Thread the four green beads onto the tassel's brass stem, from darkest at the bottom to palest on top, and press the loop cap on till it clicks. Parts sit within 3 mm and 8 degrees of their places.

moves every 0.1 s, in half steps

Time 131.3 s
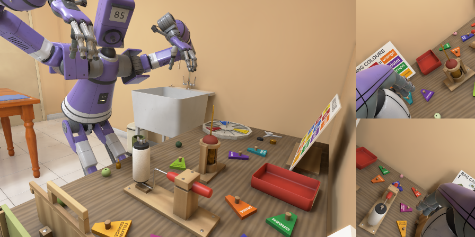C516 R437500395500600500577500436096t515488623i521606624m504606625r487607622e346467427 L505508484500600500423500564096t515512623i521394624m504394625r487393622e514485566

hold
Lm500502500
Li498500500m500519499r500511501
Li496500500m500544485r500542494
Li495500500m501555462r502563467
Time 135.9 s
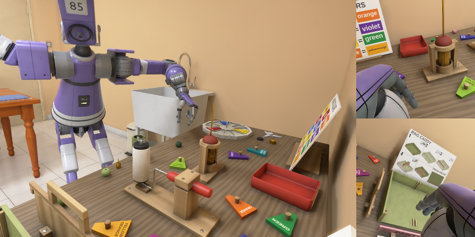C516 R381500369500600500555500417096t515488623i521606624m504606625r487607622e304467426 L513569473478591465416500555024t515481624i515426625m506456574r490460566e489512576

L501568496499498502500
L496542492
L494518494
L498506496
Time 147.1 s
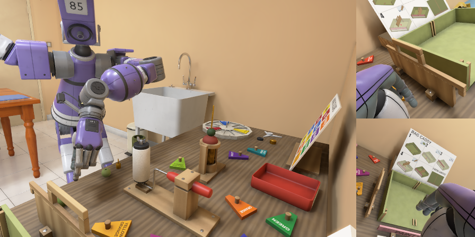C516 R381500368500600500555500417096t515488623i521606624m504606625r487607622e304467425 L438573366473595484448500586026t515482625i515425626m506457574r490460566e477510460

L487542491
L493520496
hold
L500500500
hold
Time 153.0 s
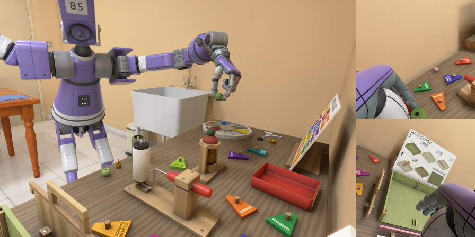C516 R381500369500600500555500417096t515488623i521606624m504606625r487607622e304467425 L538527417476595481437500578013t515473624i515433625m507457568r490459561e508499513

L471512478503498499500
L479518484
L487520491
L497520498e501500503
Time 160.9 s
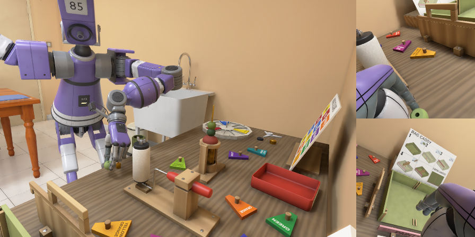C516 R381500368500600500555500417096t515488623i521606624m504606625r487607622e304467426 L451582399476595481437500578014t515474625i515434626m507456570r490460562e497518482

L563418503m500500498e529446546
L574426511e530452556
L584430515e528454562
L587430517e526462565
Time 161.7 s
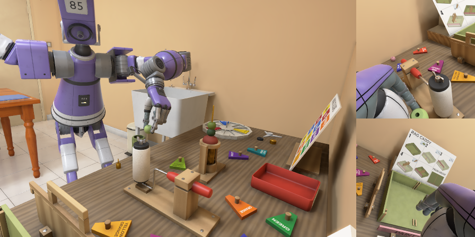C516 R381500368500600500555500417096t515488623i521606624m504606625r487607622e303467426 L484551405476595481437500578014t515474625i515434626m507456569r490459561e507501505

L586436519e506480542
L587432517
L586434519
L586434519
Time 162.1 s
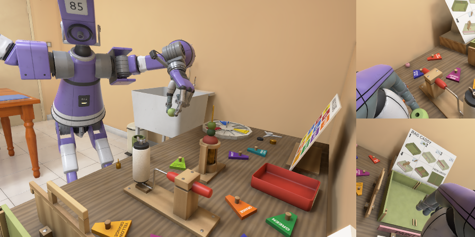C516 R381500368500600500555500417096t515488623i521606624m504606625r487607622e304467426 L502538409476595481437500578014t515474625i515434626m507456569r490459561e508497513

L586434519
L590440519
L592452520e498488503
L597470521500498500500e498492499
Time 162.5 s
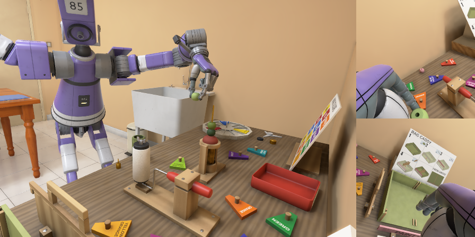C516 R381500368500600500555500417096t515488623i521606624m504606625r487607622e304467426 L521525414476595481437500578014t515474625i515434626m507456569r490459561e507495515

L592494520e501504496
L578510516e501510491
L557514512
L532510507
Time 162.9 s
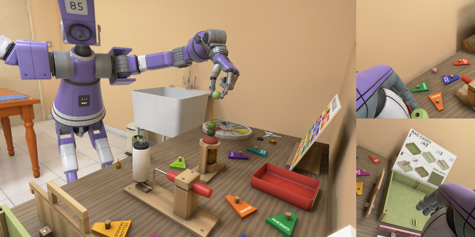C516 R381500368500600500555500417096t515488623i521606624m504606625r487607622e304467426 L538525417475595481437499578014t515474625i515434626m507456569r490459561e507496514

hold
hold
L500502500
hold
hold
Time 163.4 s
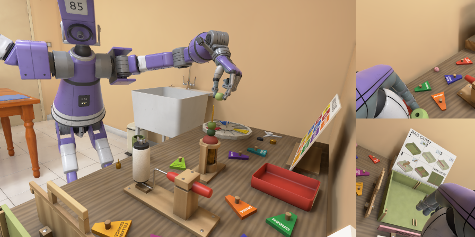C516 R381500368500600500555500417096t515488623i521606624m504606625r487607622e304467426 L539526418476595481437500578014t515474625i515434626m507456569r490459561e508497514

L488504489498500499500
L476508482
L474514481
L481518485
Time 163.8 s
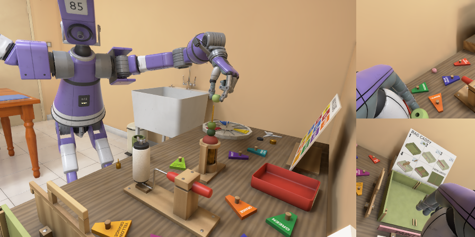C516 R381500368500600500555500417096t515488623i521606624m504606625r487607622e304467426 L536528415476595480437501577014t515474625i515434626m507456569r490459561e508497513

L489520491
L496520495
L500526500
L500536500499500502500
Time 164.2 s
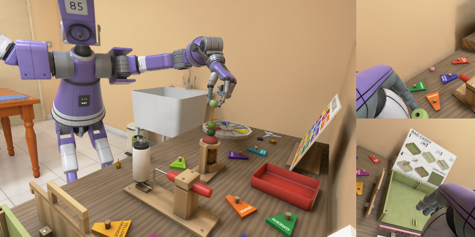C516 R381500368500600500555500417096t515488623i521606624m504606625r487607622e304467426 L534532414476595480437501578014t515474625i515434626m507456569r490459561e508499513

L500548500
L500552500e502514508
L500546500
L500532500
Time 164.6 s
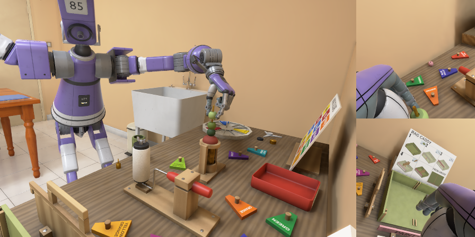C516 R381500368500600500555500417096t515488623i521606624m504606625r487607622e304467426 L534542413476595480437500578014t515474625i515434626m507456569r490459561e508502514

L500518500
L500506500
hold
hold
L502500501t500497499i500502499
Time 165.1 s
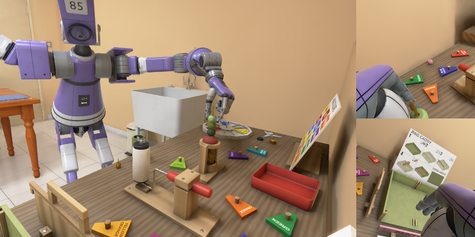C516 R381500368500600500555500417096t515488623i521606624m504606625r487607622e304467426 L534544414476595480437500577014t515474625i515434626m507456569r490459561e509503514

Lt501500500i500501500
L502500501t500501500i500499500
L503498502t500502500i500498500
L512488511t500502500i500498500
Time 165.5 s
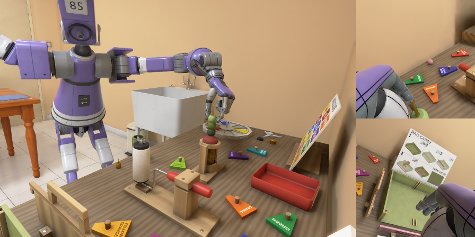C516 R381500368500600500555500417096t515488623i521606624m504606625r487607622e304467426 L535544414476595480437500578016t515476625i515433626m507456569r490459561e509503514

L524474521t500503500i500497500
L541460537t500506500i500492500m500500502r500501502
L548458554500498500500i500493500r500501504
L541484573500492500500m499500504
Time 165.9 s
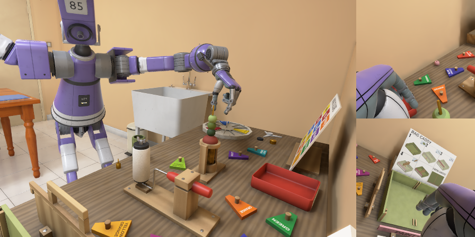C516 R381500368500600500555500417096t515488623i521606624m504606625r487607622e304467426 L542537421476595479436501577024t515481625i515426626m507457570r490460563e509502518

L530518589500482500500t500501500i500499500m499500504r500500503
L517542598500478500500
L510554598502478501500
L508558597502478501500
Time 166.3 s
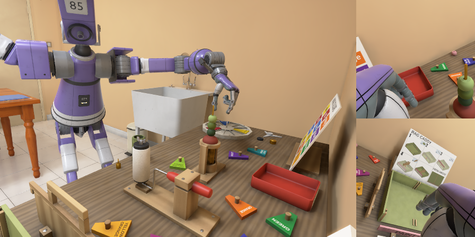C516 R381500369500600500555500417096t515488623i521606624m504606625r487607622e304467426 L546544441479595476426501567026t515482625i515424626m506457574r490460566e508506537

L507556594502478501500
L506556595502478501500
L507556594500478500500
L508560592500478500500
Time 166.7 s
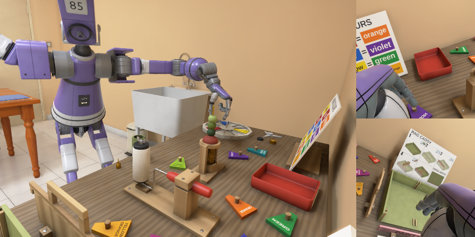C516 R381500368500600500555500417096t515488623i521606624m504606625r487607622e304467426 L548556461483595473416500554026t515482625i515424626m506457574r490460566e503511555

L506564585502478501500
L499574559502484501500
L494580534500488500500
L493568510
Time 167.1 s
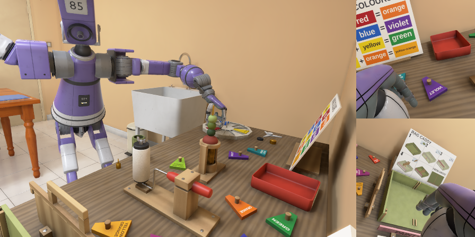C516 R381500369500600500555500417096t515488623i521606624m504606625r487607622e303467426 L548571474487595472410500543026t515482625i515424626m506457574r490460566e498512564

L495546497
L497522493
hold
L498500499
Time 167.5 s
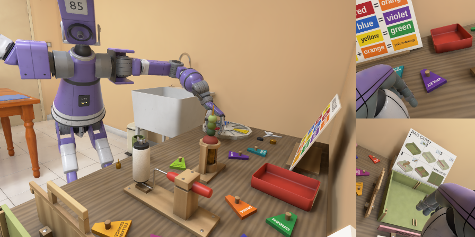C516 R381500368500600500555500417096t515488623i521606624m504606625r487607622e304467426 L547577473487595472409500542026t515482625i515424626m506457574r490460566e499513563

hold
L499502497
L496510495
L491522492
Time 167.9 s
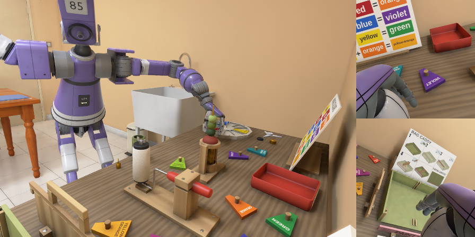C516 R381500368500600500555500417096t515488623i521606624m504606625r487607622e304467426 L547579473487595472409500542026t515482625i515424626m506457574r490460566e499513562

L487534487
L485542483
L486544481
L489542483
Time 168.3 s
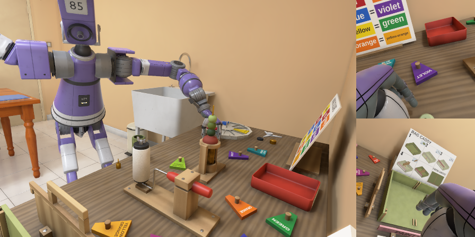C516 R381500368500600500555500417096t515488623i521606624m504606625r487607622e304467426 L544587469487595472409500542026t515482625i515424626m506457574r490460566e501514559

L494534487
L496524492
L498512496
hold
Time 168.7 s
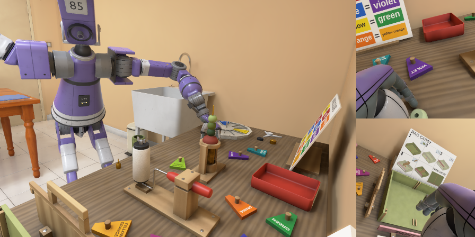C516 R381500368500600500555500417096t515488623i521606624m504606625r487607622e304467426 L543592468487595472409500542026t515482625i515424626m506457574r490460566e502515556

hold
Lt500496500i500503500
Lt500494500i500505500
Li500505500
Lt500495500i500506500
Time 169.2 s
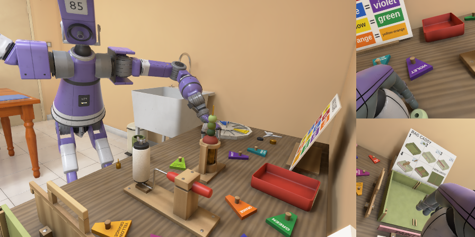C516 R381500368500600500555500417096t515488623i521606624m504606625r487607622e304467426 L543591468487595472409500542018t515476625i515429626m506457574r490460566e502515556

Lt500496500i500506500
Lt500496500i500506500
Lt500495500i500506500
Lt500497499i500504499
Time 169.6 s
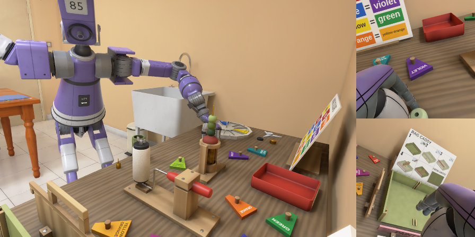C516 R381500368500600500555500417096t515488623i521606624m504606625r487607622e304467426 L543591468487595472409500542014t515474625i515433626m506457574r490460566e502515556

L501498498t500496498i500505498m500500498r500500498
L503486492m500500497r500500497
L508470481t500495499
L513452463i500503499m500500497r500500497
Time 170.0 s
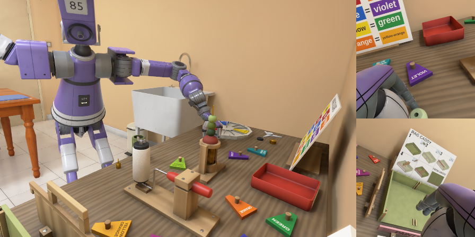C516 R381500368500600500555500417096t515488623i521606624m504606625r487607622e304467426 L544587465487595472409500542014t515474624i515434625m506457571r490460563e502515555

L518440447
L512428438
L503422437
L492416437
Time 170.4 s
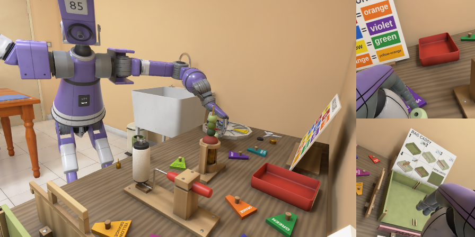C516 R381500368500600500555500417096t515488623i521606624m504606625r487607622e304467426 L546572452487595472409500542013t515473624i515433625m506456569r490460561e505514548

L484414437e513478458
L482416440500502500500
L483414438
L482418440
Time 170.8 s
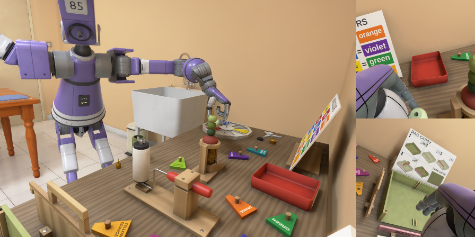C516 R381500368500600500555500417096t515488623i521606624m504606625r487607622e304467426 L543554439486595472410500543013t515473624i515433625m506456569r490460561e508509539

L482416440
L482414440
L482416440e499462440
L483422446
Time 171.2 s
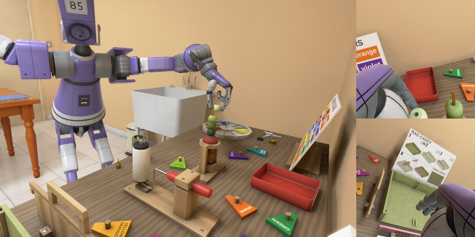C516 R381500368500600500555500417096t515488623i521606624m504606625r487607622e304467426 L539536427486595472410500543013t515473624i515433625m506456569r490460561e509504527

L484428448501502498500
L489448462
L493464474500500500500
L498482489
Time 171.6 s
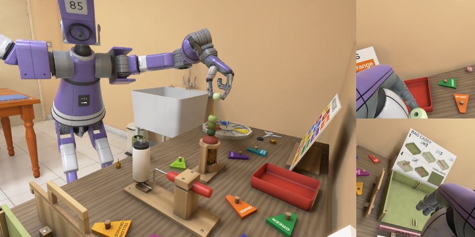C516 R381500368500600500555500417096t515488623i521606624m504606625r487607622e304467426 L537526420486595472410500544013t515473624i515433625m506456569r490460561e508498517

hold
L500500500
hold
L499502497
L493504488
L487506479
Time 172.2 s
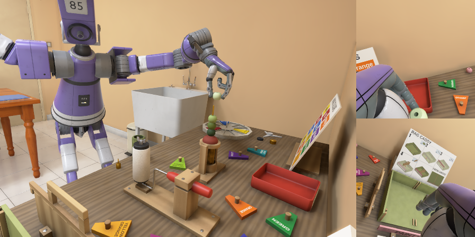C516 R381500369500600500555500417096t515488623i521606624m504606625r487607622e303467426 L537526419486595472410500544013t515473624i515433625m506456569r490460561e508498516

L484510473
L486514474t499496499i501505499m500500499r500499499
L489516483
L496516495
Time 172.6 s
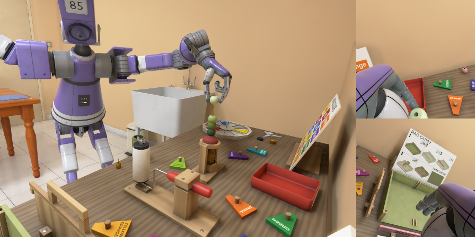C516 R381500368500600500555500417096t515488623i521606624m504606625r487607622e303467426 L534529414486595472410500544013t514473624i515433625m506456569r490459560e508499512

L500518500
L500520500
L500528500
L500534500e502506501
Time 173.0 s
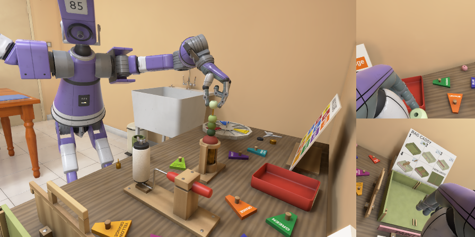C516 R381500368500600500555500417096t515488623i521606624m504606625r487607622e303467426 L534533414486595472410500544013t514474624i515433625m506456568r490459560e508501512

L502530501
L502522501
L500512500
L498506499502500501500
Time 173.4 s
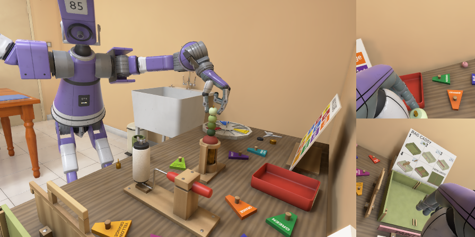C516 R381500368500600500555500417096t515488623i521606624m504606625r487607622e303467426 L534538414486595472410500544013t514474624i515433625m506456568r490459560e508502513

hold
L500500500
Lt500497500i500503500
Lt500499500i500501500
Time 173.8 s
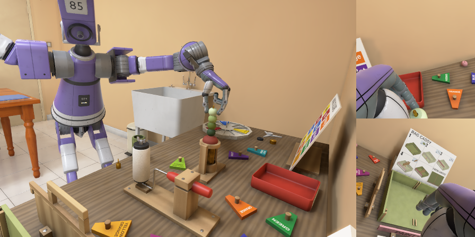C516 R381500368500600500555500417096t515488623i521606624m504606625r487607622e303467426 L534539414486595473410499544014t514474624i515433625m506456568r490459560e508502513

L501500503t500501500i500499500
Lt500501500
L502496501t500502500i500498500
L500480500
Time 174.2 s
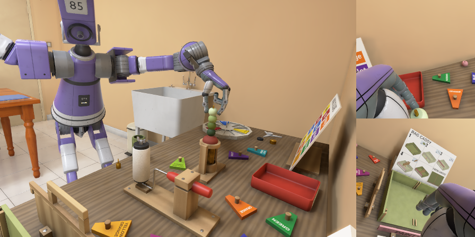C516 R381500368500600500555500417096t515488623i521606624m504606625r487607622e304467426 L534538414486595473410499544016t514475624i515432625m506457568r490459560e508502513

L497462498
L484444499501502498500m500500502r500501503
L467440499502506497500t501501500i500499500m500501503r500501504
L438474500505512496500m500500505r500501504
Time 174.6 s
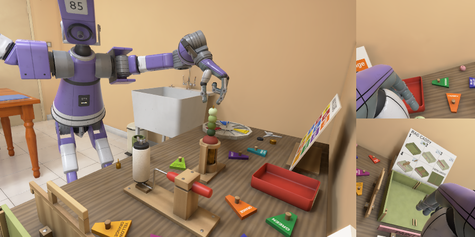C516 R381500368500600500555500417096t515488623i521606624m504606625r487607622e304467426 L530528414487595474411500545017t514476624i515430626m506457570r490460563e508498512

L416518500509516494500m500500502r500500503e499496504
L406546500510518492500m500500502e501502503
L403550501508520491500m500499502e501506496
L405550502509520494500e499506490
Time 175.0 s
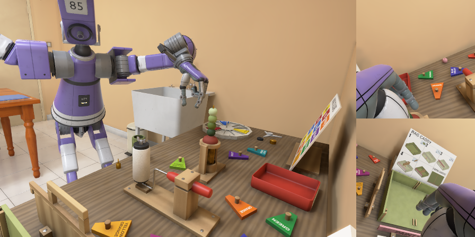C516 R381500368500600500555500417096t515488623i521606624m504606625r487607622e304467426 L512535414489598481417502556018t515477624i515430626m506457573r490460566e508498512

L405552502509518494500e498506482
L403554501509518494500e496506473
L403550501509518494500
L406548500509518494500
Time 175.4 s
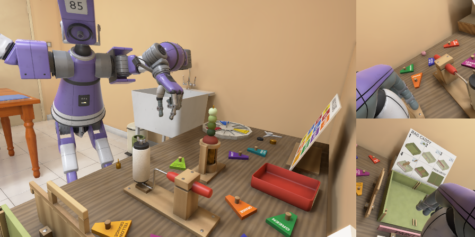C516 R381500368500600500555500417096t515488623i521606624m504606625r487607622e303467426 L492545414492599488425502566019t515477624i515430626m506456574r490460566e507499507

L403554501509520494500
L403552501509520494500
L405552502509518494500e481506442
L409554500508518491500
